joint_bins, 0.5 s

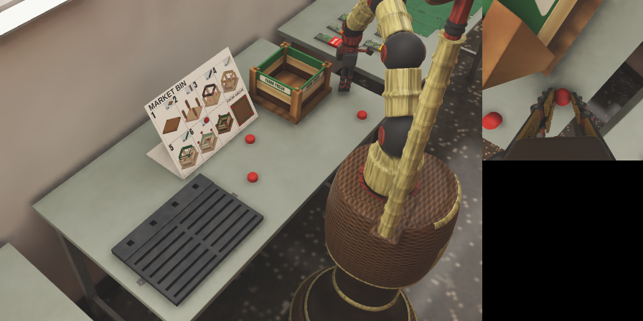R joints 57 41 31 69 0 39 -88, 396 -564 844, 0 0 -100, 51 -86 0, 35. Torso joints 290. Base. Camera -118 1140 2306, 34 -57 -75, -86 -50 0

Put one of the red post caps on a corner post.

128 101 120 140 128 150 128 45 128 128 128 128
